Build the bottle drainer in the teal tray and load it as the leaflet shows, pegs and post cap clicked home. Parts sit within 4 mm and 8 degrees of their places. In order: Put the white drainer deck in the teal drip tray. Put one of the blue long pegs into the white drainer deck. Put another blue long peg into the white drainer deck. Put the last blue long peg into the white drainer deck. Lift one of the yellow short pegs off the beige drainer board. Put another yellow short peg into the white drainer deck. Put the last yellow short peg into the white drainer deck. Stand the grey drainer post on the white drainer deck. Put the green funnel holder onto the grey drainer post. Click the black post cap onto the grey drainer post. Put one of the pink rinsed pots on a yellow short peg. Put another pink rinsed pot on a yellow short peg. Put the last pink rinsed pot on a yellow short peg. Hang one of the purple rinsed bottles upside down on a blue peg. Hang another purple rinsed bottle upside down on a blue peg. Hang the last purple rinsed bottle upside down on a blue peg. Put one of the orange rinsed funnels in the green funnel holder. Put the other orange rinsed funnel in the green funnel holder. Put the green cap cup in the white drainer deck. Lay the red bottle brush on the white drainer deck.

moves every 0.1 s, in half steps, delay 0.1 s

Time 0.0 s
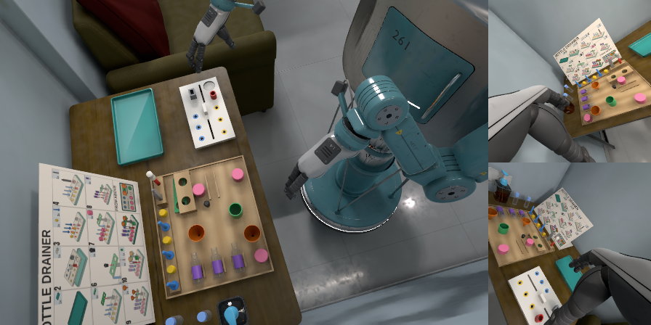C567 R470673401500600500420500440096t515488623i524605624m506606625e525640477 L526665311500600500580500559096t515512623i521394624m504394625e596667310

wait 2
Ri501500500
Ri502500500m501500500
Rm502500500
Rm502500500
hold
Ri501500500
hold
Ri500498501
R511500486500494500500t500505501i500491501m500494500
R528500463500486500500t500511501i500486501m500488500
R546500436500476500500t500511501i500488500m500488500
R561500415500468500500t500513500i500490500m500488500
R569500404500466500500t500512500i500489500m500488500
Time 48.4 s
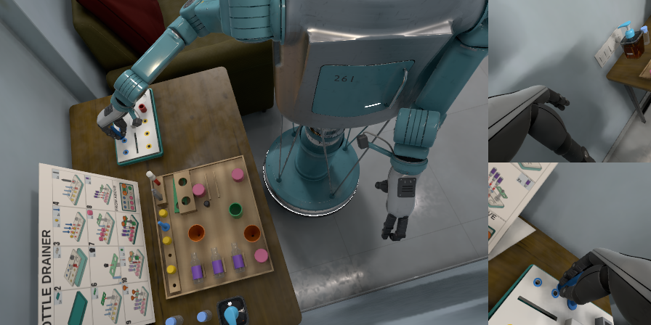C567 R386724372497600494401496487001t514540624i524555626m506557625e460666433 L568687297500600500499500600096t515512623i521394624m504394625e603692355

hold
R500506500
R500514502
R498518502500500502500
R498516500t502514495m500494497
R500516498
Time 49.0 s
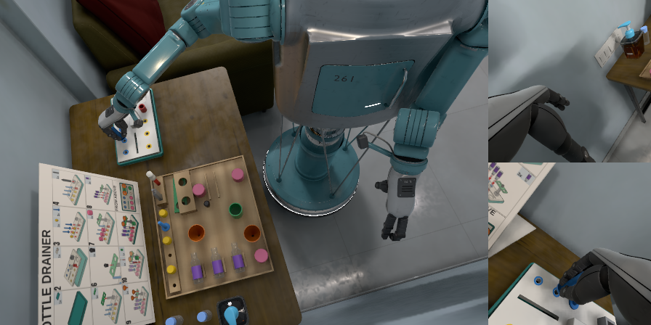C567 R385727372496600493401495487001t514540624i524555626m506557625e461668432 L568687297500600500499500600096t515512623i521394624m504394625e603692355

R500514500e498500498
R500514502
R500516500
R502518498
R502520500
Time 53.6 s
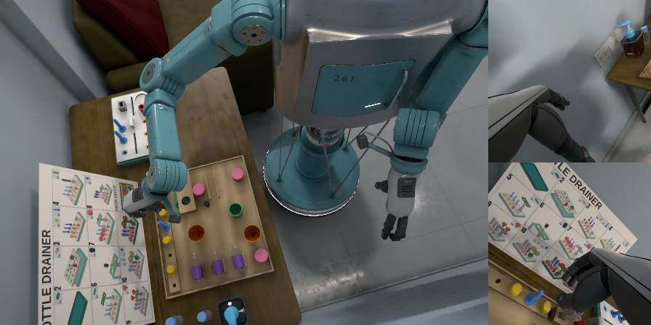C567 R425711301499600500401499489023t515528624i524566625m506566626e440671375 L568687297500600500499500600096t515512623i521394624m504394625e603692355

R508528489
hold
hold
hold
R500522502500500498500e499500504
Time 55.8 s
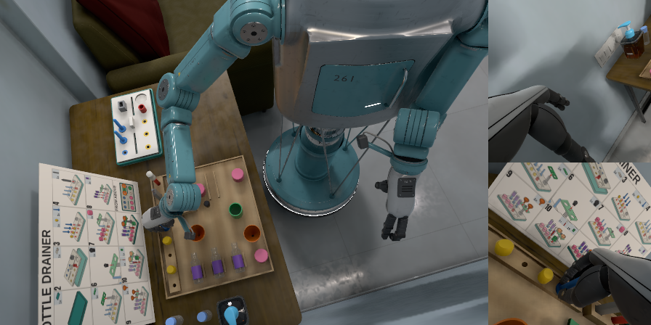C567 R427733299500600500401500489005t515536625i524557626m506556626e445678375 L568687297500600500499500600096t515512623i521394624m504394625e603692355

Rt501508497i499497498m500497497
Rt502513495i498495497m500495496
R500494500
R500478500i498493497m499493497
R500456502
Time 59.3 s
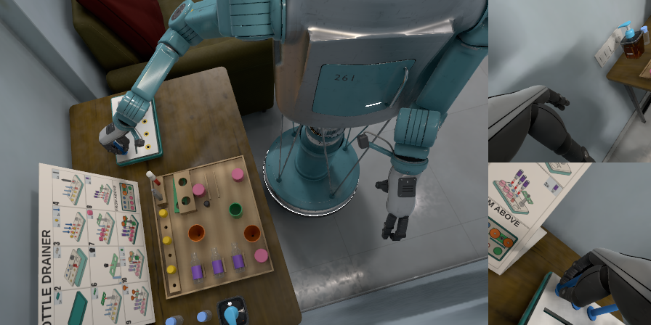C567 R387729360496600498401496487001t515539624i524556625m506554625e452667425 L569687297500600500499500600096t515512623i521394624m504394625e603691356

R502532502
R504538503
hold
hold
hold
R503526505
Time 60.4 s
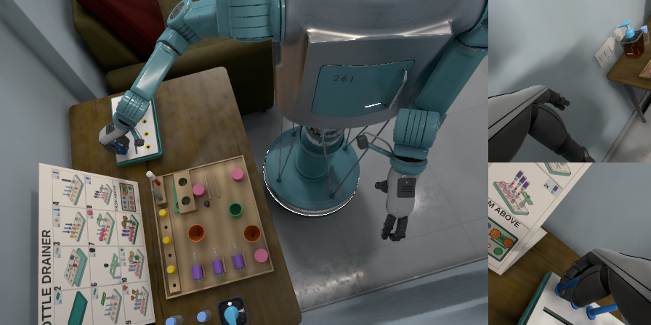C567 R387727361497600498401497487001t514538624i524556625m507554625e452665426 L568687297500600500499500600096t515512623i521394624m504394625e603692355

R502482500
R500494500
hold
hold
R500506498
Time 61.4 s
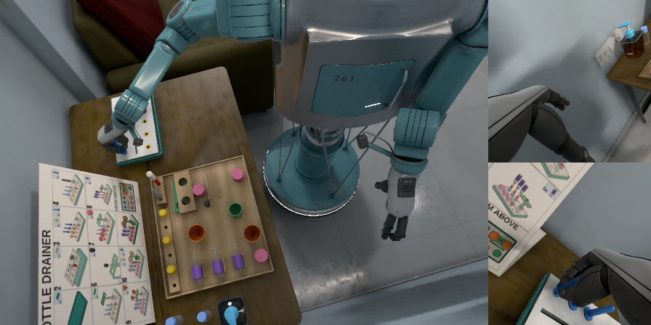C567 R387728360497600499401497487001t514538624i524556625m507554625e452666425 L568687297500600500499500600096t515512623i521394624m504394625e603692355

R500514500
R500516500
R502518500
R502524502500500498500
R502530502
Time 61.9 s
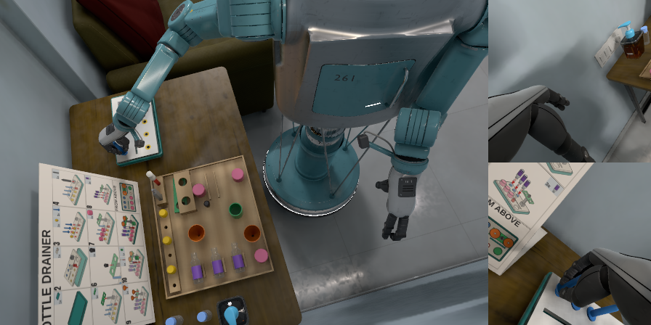C567 R387729360496600499401496487001t514538624i524555625m506554625e452667424 L569687297500600500499500600096t515512623i521394624m504394625e603692355

R504536503
hold
hold
R503524505
R503510505e497494504
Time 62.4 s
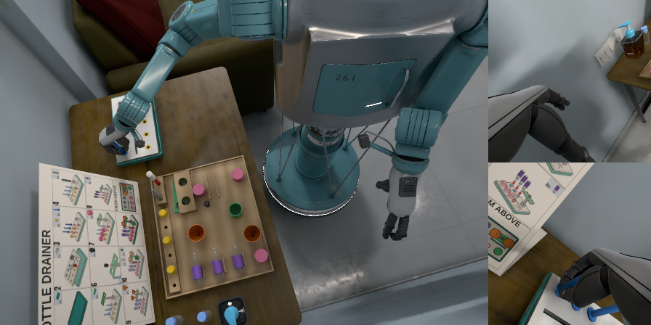C567 R387729360496600498401495487001t514538624i524555625m506554625e452667424 L569687297500600500499500600096t515512623i521394624m504394625e603692356

R502496502
R502482502
R502472500
R500470500
R500482500
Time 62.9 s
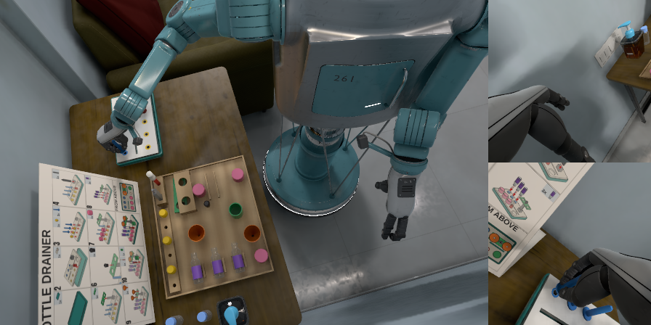C567 R387724360497600499401497487001t514538624i524556625m507554625e451664426 L569687297500600500499500600096t515512623i521394624m504394625e603692355

hold
hold
hold
R498508500
R498514500
R498518500
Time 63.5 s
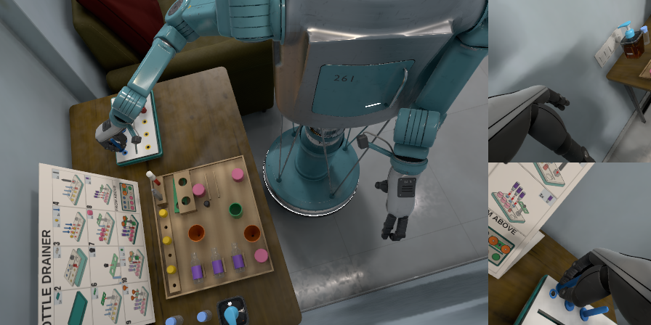C567 R387725360497600499401497487001t514538624i524556625m507554625e451665426 L568687297500600500499500600096t515512623i521394624m504394625e603692355

R500518502
R500516502
R500514500
R500516500
R500516500
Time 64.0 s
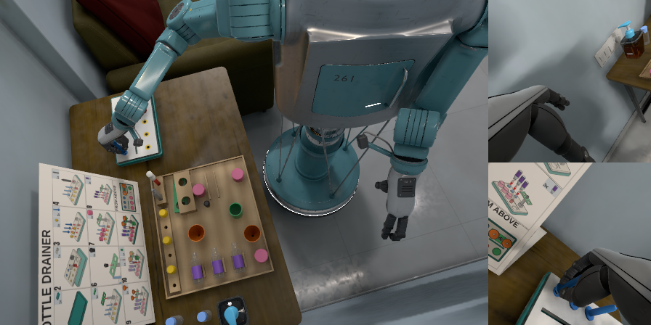C567 R387729360497600499401497487001t514538624i524556625m507554625e452667425 L568687297500600500499500600096t515512623i521394624m504394625e603692355

R500516500
R500522500
R502526500
R502528500
hold
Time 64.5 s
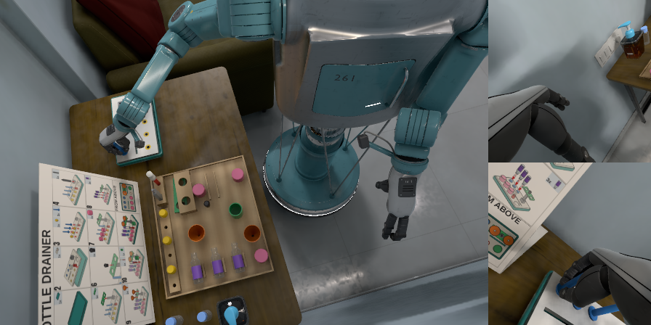C567 R387731360496600499401496487001t514538624i524555625m506554625e452668424 L569687297500600500499500600096t515512623i521394624m504394625e603692355

hold
hold
R500512500e496494501
R500506500e496494501
R502504502
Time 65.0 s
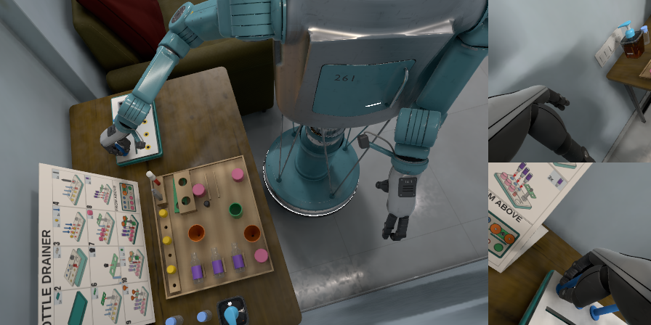C567 R387732360496600499401496487002t514538624i524555625m506553625e452667424 L569687297500600500499500600096t515512623i521394624m504394625e603692355

R505504503
hold
Rm499494497
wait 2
R501504504
R501502504
R503502505
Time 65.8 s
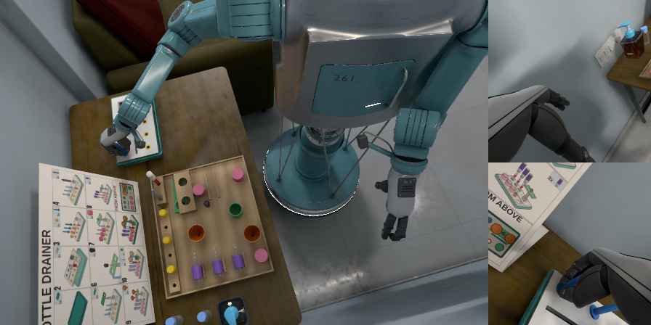C567 R387731360497600499401497487001t514539624i524556625m506554625e452667425 L568687297500600500499500600096t515512623i521394624m504394625e603692355

R505502507
R505502507
hold
hold
hold
Rt502511496
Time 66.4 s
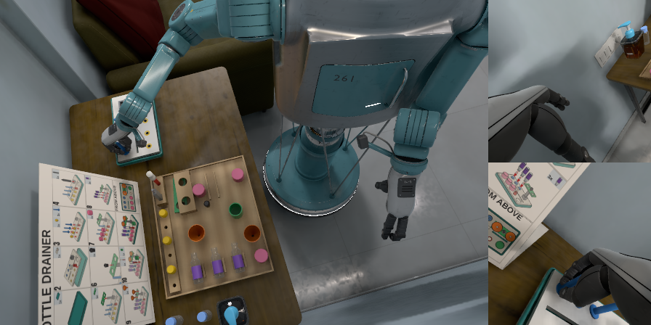C567 R388731361497600499401497487001t514539624i524556625m506554625e453667425 L568687297500600500499500600096t515512623i521394624m504394625e603692355

Rt501505499i499497499m500497499
Rt500499500i500501500m500501500
hold
Rt500499500i500502500m500502500
Rt500498500i500502500m500502500
Rt500497500i500504500m500504500
R500502500498498500500t501493500i500509500m500510500
Ri500509500m501511500
R500502500500500500500i500509500
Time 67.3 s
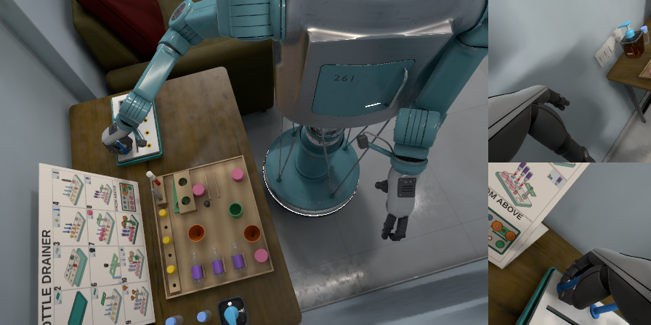C567 R388732362497600499401497486014t514532624i524562625m506561625e453667426 L568687297500600500499500600096t515512623i521394624m504394625e603692355

R498500498i500502500
Ri500498500m500499500
hold
hold
R500496500t500498500i500501500m500500501
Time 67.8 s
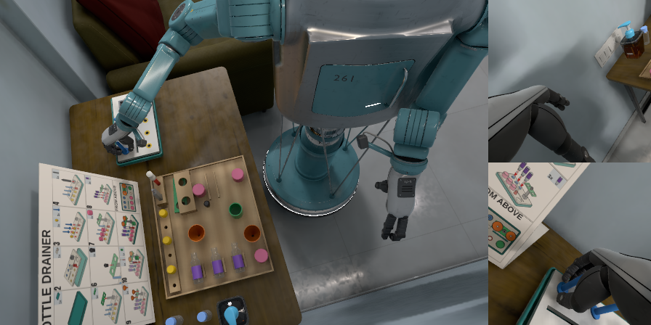C567 R388732361497600499401497487021t515529624i524565625m506566625e453667425 L568687297500600500499500600096t515512623i521394624m504394625e603692355

R500472500t500492500i500507500m500506500
R500444500i500508500m500507500
R500424498500498500500
R506418493500496500500e491476512
R520422463500490498500e489492496
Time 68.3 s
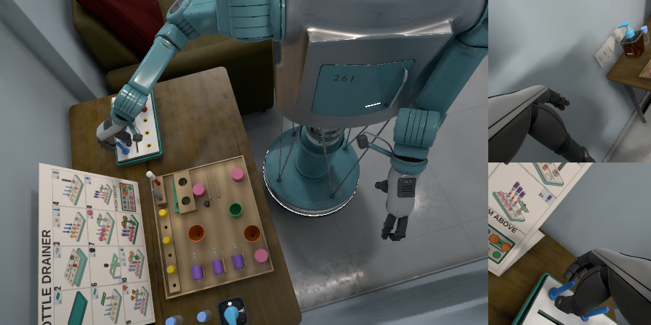C567 R388719361497600499401497486035t515522624i524572625m506572625e451662429 L568687297500600500499500600096t515512623i521394624m504394625e603692355

R537432432500482498500
R549450410500470500500
R555472401502462500500
R558488396502460498500
R559494392500462498500e456490444
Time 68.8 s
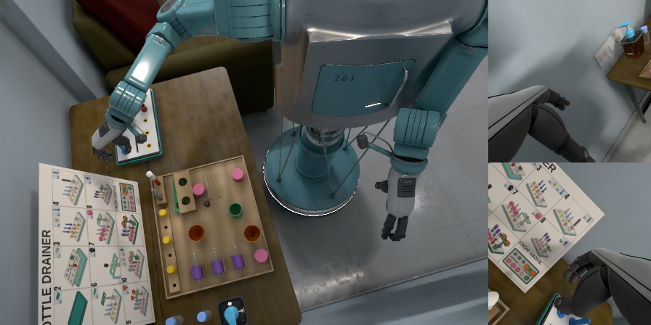C567 R400706341498600499407498462036t515522624i524573625m506572625e443661420 L568687297500600500499500600096t515512623i521394624m504394625e603692355

R561498394500468498500e456488436
R561500394500470498500e456486428
R559504394500468498500e459484422
R559510394500464498500e464482419
R558520396498460498500e468476418
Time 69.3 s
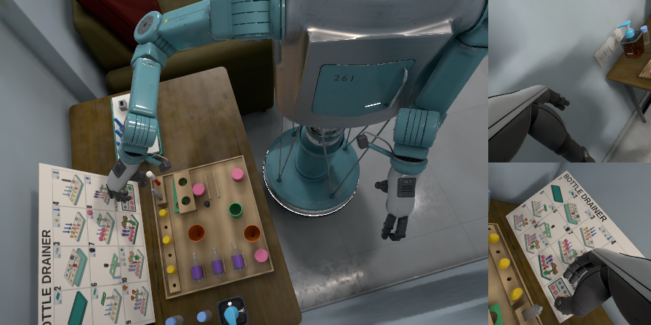C567 R416706312499600500423499436036t515522624i524573625m506572625e432656399 L568687297500600500499500600096t515512623i521394624m504394625e603692355

R557532402498460498500
R548548416500468498500
R536562434500478498500
R523562458498484500500
R514552480498486500500
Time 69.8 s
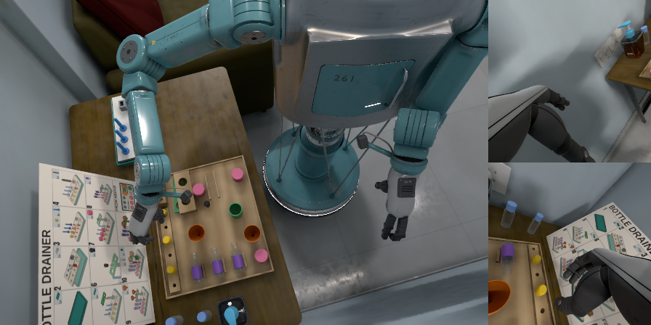C567 R428717290500600501444501417036t515522624i524573625m506572625e430658381 L568687297500600500499500600096t515512623i521394624m504394625e603692355

R507532493
hold
R500502500
hold
R500504500
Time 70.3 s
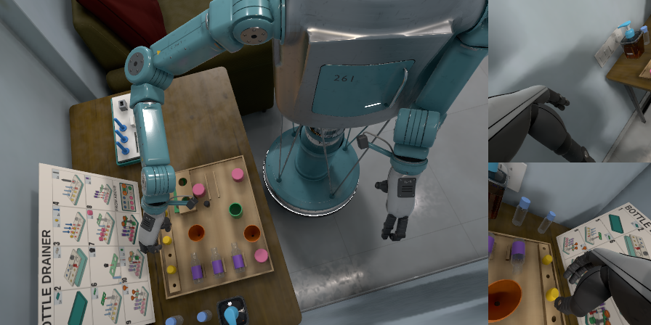C567 R429723289500600500448500414036t515522624i524573625m506572625e432660381 L568687297500600500499500600096t515512623i521394624m504394625e603692355

R498524502
R498546502498500498500
R500554502
R502548502
R502526500
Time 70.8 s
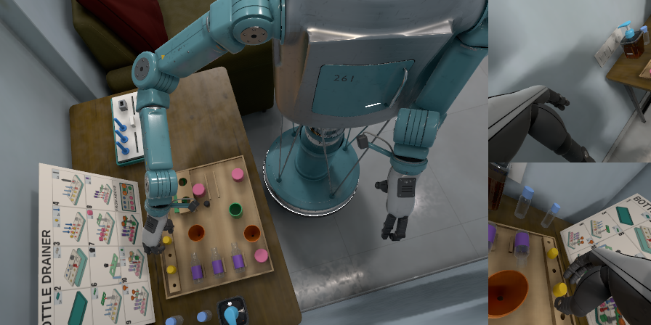C567 R429733289501600500448500414036t515522624i524573625m506572625e435666381 L568687297500600500499500600096t515512623i521394624m504394625e603692355

hold
R498500500
hold
R500500500t500503500i500498500m500498500
Rt500505500i500496500m500495500
hold
Rt500504500i500496500m500495500
Rt500504500i500496500m500495500
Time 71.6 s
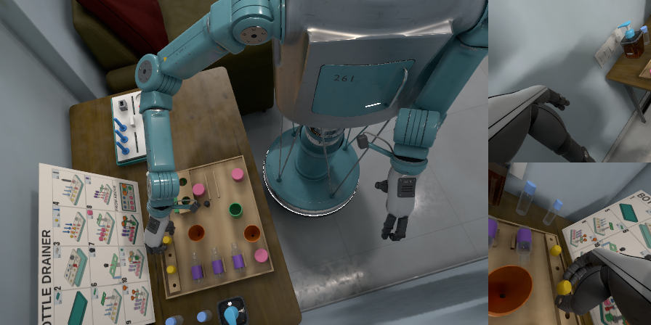C567 R429734289501600500448500414028t515526624i524569625m506568625e435666381 L568687297500600500499500600096t515512623i521394624m504394625e603692355

Ri500496500
Rt500504500i500496500m500495500
Rt500504500i500496500m500500501
Ri500498500m500501500
Rt501505498m500497498
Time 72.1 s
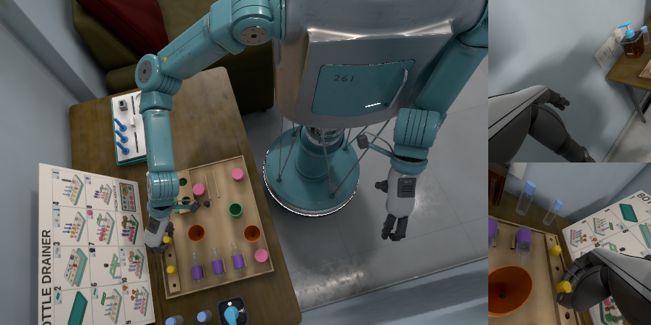C567 R429734289501600500448500414019t515530624i524564625m506564626e435666381 L568687297500600500499500600096t515512623i521394624m504394625e603692355

Rt502515495i498493498m500490496
Rt502520493i498490497m499488496
R500498500
R500484500i499489497m499489496
R500466500t501519493
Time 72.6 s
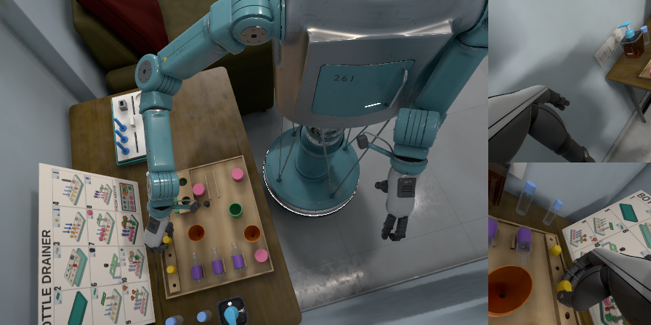C567 R429734289501600500448500414016t516533624i524564625m506562625e435666381 L568687297500600500499500600096t515512623i521394624m504394625e603692355

R497442504500496500500t501520492i498489496
R496424509500494500500
R492410521500494500500
R491402533500492500500t502522492i498488496m500489495
R490412549500490498500t502525490i498486495m500487494e490462559
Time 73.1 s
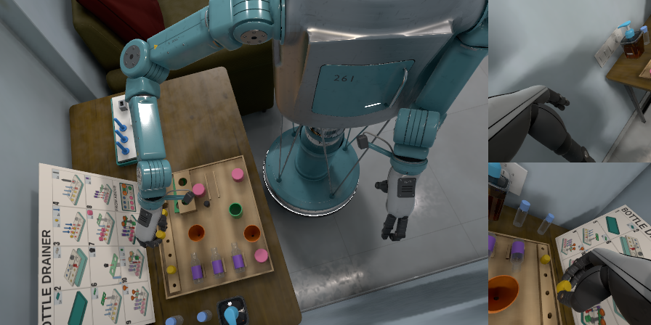C567 R428715292500600499452499412015t515533623i523564625m506562625e427649387 L568687297500600500499500600096t515512623i521394624m504394625e603692355

R484428566502490498500t502527489i498485495m500486494e516514583
R474444587502492500500e529528596
R468462604502488500500e537518608
R463480619502486500500i498486495
R460496626502488500500e568530608
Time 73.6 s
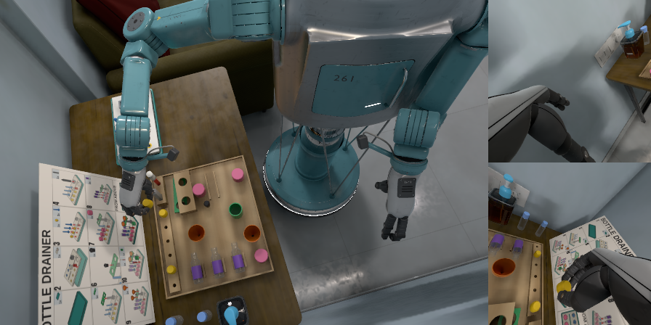C567 R422699314501600500462500408015t515532623i524563625m506562625e435653412 L568687297500600500499500600096t515512623i521394624m504394625e603692355

R462506627500490500500e583544595
R464514625500492498500e583538581
R464516625502492500500e581532564
R464516625502492500500e576530548
R466516624502490500500e566522538
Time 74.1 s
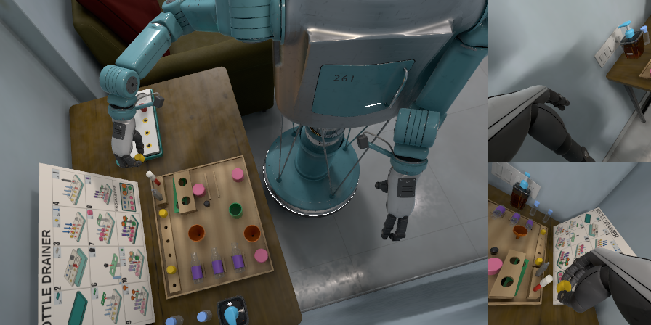C567 R412701347501600500470500405015t515533623i524563625m506562625e456663432 L568687297500600500499500600096t515512623i521394624m504394625e603692356

R466520624502488500500e548502534
R467526622502486500500e534488532
R467538618502486498500e526492522
R469552608502488500500
R476566587502492500500
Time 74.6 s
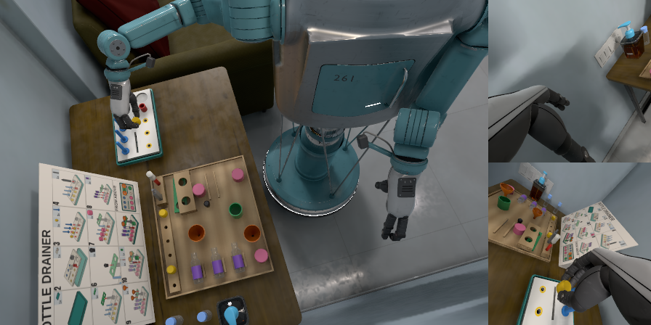C567 R403708379501600500481500402015t515533623i524563625m506562625e466663439 L568687297500600500499500600096t515512623i521394624m504394625e603692355

R484572560502494500500
R492564531
R496548511502496500500
R497524504
hold
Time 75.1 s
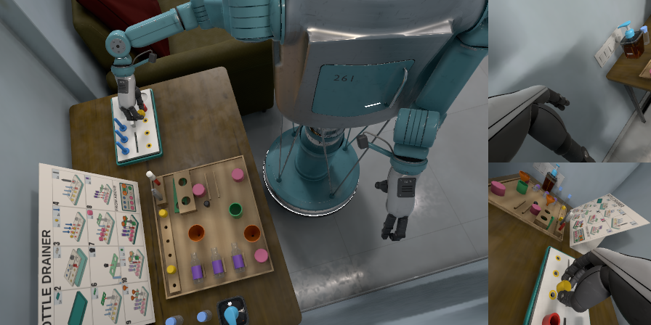C567 R400724391502600501485501401015t515533623i524563625m506562625e466666436 L568687297500600500499500600096t515512623i521394624m504394625e603692355

hold
hold
hold
R500508500t503531486i497484494m499484492
R500514500498500500500t504534484i497482493m499482491
R500518500t504536483i497480492m499480490
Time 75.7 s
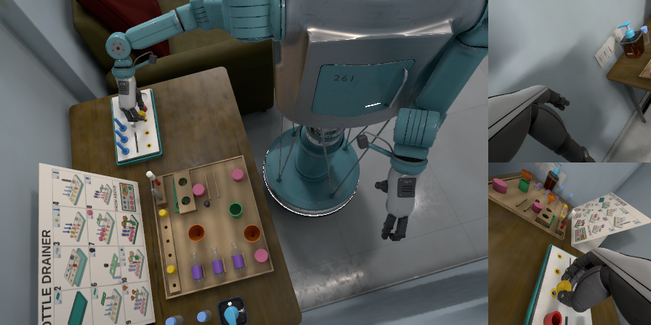C567 R400725391501600501485501401015t515533623i524563625m506562625e466667436 L568687297500600500499500600096t515512623i521394624m504394625e603692355

R500518500498500502500
R500516500i496480492
R500514500
R500516500
R500516500
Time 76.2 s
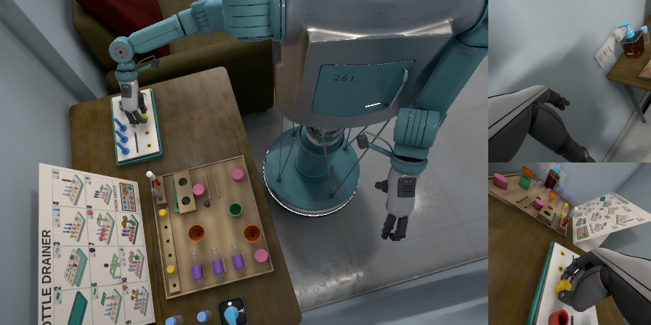C567 R400729391501600499485499401013t515533624i526563625m505560625e466669435 L568687297500600500499500600096t515512623i521394624m504394625e603692355

R500520500
R500526500500500498500
R502532500t505537481i495481493m500483491
R502538500
hold
